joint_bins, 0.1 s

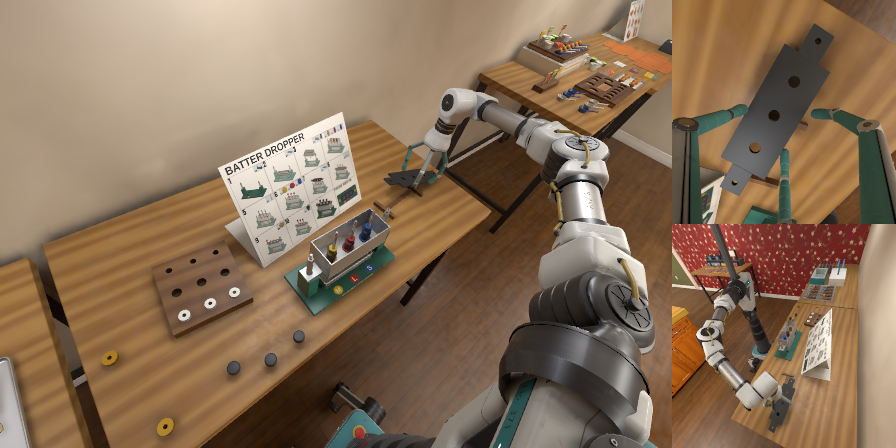R joints 101 77 -117 51 -72 80 -17, 474 -683 915, 1 10 -99, -98 21 1, 94, tips 0 -68 199, 46 27 200, -33 21 200. Torso joints 381. Base. Camera 216 175 1627, 34 -53 -78, -73 -67 13

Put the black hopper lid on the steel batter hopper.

138 133 133 144 119 138 141 131 128 129 129 127 127 128 127 129 128 128 128 128 128
